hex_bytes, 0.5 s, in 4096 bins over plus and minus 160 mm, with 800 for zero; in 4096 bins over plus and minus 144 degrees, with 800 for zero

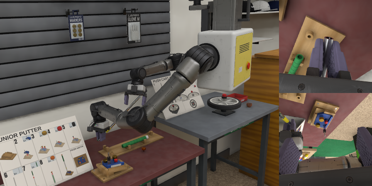R -46 482 1518, -15 90 -42, 95 0 -32, 94. L -241 650 1430, 0 100 1, -83 -1 55, 11. Base. Camera 774, -1 27 96, 100 4 0

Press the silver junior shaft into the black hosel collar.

8008008008008008000009715F069C7C76F06F0FFF800800800
